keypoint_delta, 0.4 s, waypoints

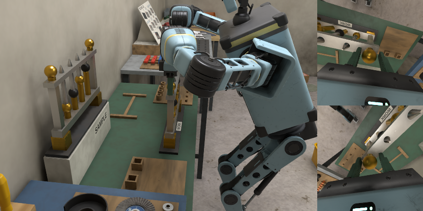R 97 451 1415, 0 100 0, -69 0 -72, 50. L 49 453 1079, 0 100 1, -12 1 -99, 50. Base. Camera 718, 0 44 90, 100 0 0

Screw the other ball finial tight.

R500500500463499519538500482 L500500500544501510455501491
